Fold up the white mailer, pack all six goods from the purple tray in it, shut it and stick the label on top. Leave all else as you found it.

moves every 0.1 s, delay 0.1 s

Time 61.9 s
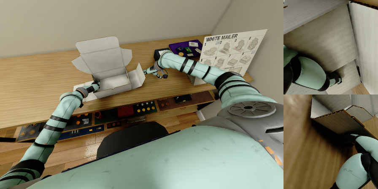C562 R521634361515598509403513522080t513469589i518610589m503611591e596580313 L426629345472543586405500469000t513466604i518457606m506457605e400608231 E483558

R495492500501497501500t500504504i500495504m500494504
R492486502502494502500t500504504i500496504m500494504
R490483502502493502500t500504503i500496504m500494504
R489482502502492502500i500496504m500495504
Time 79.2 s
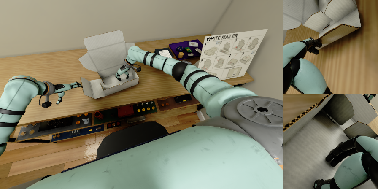C562 R471636359500600500406500466037t513515604i518565605m504565605e549579327 L400623316483598496445487417081t513531589i520386586m503389591e381588230 E483558

Rm499501501 L479522490i500501501
Ri500507501 L487525494i499502502
L493520497i497503503
hold
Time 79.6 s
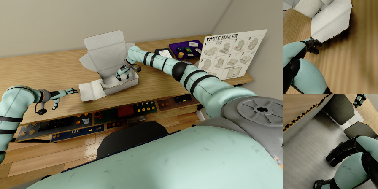C562 R472636359500600501406500466037t513515604i517565605m503564605e550579327 L391633312483598496445487418081t513531589i521387587m503389591e383591224 E483558

Rm500501501 L500501500i498502502
hold
Ri500507500
Ri500506500
Rm499500501 L502499500
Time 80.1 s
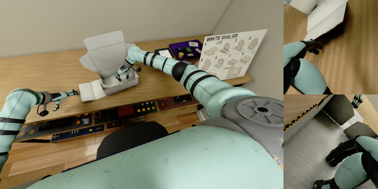C562 R472636359500600500406500466037t513515604i517565605m504564605e550579327 L390635312483598496445487418081t513531589i518390590m503389591e383591224 E483558

Ri500506501 L507498503500501500500
Rt500501500 L512496507
L513490507
Ri501506501m500501501 L513485506
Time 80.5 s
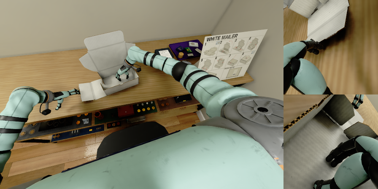C562 R472636359500600500406500466036t513514604i517564605m503564605e550579327 L394634313483598496444487418081t513531589i517390590m503389591e384592225 E483558

L513484506
L515485507i502498498
L516489508
L516494508
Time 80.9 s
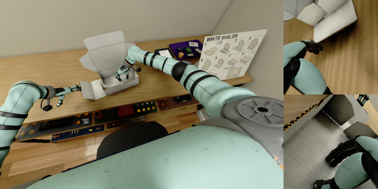C562 R472636359500600500406500466036t513515604i518564605m504563605e550579327 L399628316483598496445487418081t513531589i516392591m503389591e383590229 E483558

L515504507i503496497e507508509
Rm500502501 L513512506
L512514505i500499500
L510513504i499501501
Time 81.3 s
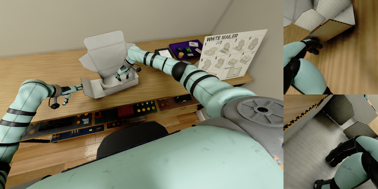C562 R472636359500600500406500466036t513515604i518564605m504564605e550579327 L405630319483598496444487418081t513531589i519389589m503390591e385592232 E483558

Rm499502501 L506507503m501499499
hold
hold
L501499500m502499499
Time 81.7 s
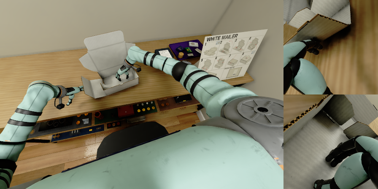C562 R472636359500600500406500466036t513515604i518564605m503564605e550579327 L407633320483598496445487418081t513531589i518390590m503390591e387595233 E483558

L501498501500501500500t500497502i500503503m501502502
L503492504501504500500t500495504i500506504m501505504
L504486506503506501500i500506505
L506483507503507500500i500506504m500505504
L507483508503508500500t500498502i500504504m500505504
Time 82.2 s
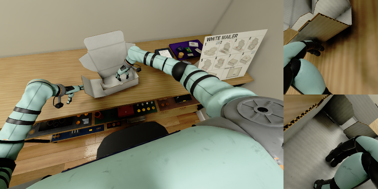C562 R472636359500600500406500466036t513515604i518564605m503564605e550579327 L407630321483598499441489420081t513528592i518395593m503394595e386594234 E483558

Ri501505500 L508482509503508500500i500505504m500505504
L509482510503508500500t500498502i500505504m500505504
Rm500502500 L510483510504508501500t500497502i500507504m501505503
L513484510504508501500t500496502i500508504m501505503
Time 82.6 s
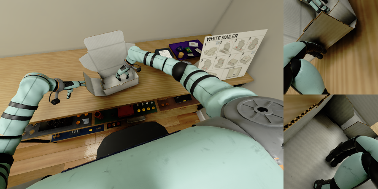C562 R472636359500600500406500466036t513515604i518564605m503564605e550579327 L411623325483598505431492428081t513525595i518400598m503401600e385591238 E483558

Ri501505501 L515484511503507500500t500496503i500507504m500505503e504499515
L517484512503507500500t500496503i500505503m500504503e505500516
Rt500499500i501504501m499502501 L519486512503507500500t500496502i500505502m500504502e506499517
L519489512503507500500t500496502i500506502m500504501
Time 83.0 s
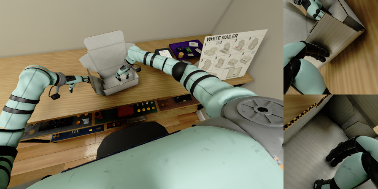C562 R472636359500600500406501467036t513515604i518565605m504564605e550579327 L417616330483598513424495436081t513520598i518408603m503409604e386590244 E483558

L521493513502507500500t500495502m500505500
Ri500504501m500501501 L522496513502507500500t500495503i500502501m500505500
L522497513502507500500t500495502i500506500m500505500
L520498512502506499500t500495502m500505500
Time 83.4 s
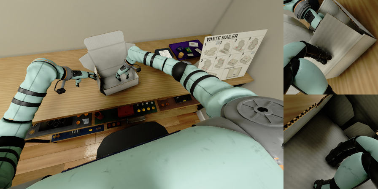C562 R472636359500600500406500467036t513515604i518564605m503564605e550579327 L426613336485597518417497444081t513515601i517415605m503415605e390590252 E483558

L516499510502506500500t500495502m500505500
Ri500504501m500501501 L513501508503505500500i501503499m500505500
L511502506503505500500i500504500m500505500
L510503506503505501500t500498501i500505500m500505500
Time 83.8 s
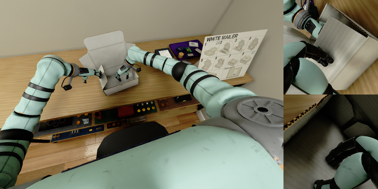C562 R472636359500600500406500467037t513515604i518564605m503564605e550579327 L433613340487597522412499452073t513510603i517426605m503421605e393591257 E483558

Ri500504501 L509504506502504501500t500497501i500505500m500505500
L509505505502503501500t500493501i500505500m500505500
L508506504i500505500m500505500
L507507504502500501500i500504501m500505501
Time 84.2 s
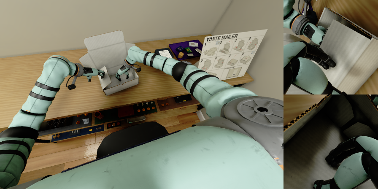C562 R472636359500600500406500467037t513514604i518564605m503564605e550579327 L437615343487595527409500458060t513506605i517437605m503429605e396592259 E483558

Rm501502501 L507508504t500497500i501503501m500505501e509509500
L507508503501500501500t500497500i500502501m500505500
Rm501501501 L505507503501500501500i500503501m500506500
L505507502502499501500t500497500i500502501m500506500
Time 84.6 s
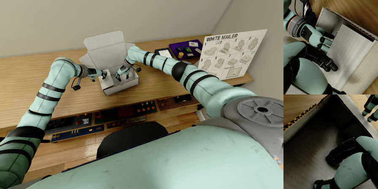C562 R471636359500600500406500467037t513514604i518564606m503564605e550579327 L440617344487595529409500458047t513500605i517447604m503434606e399595260 E483558

Ri500503501 L505508502i500502501m500506500
L504508502501500501500t500498500i501503501m500506500
L503507501502500501500t500498500i501503501m500506500
Ri500503500 L503508501502500501500t500498500i500504501m500506500
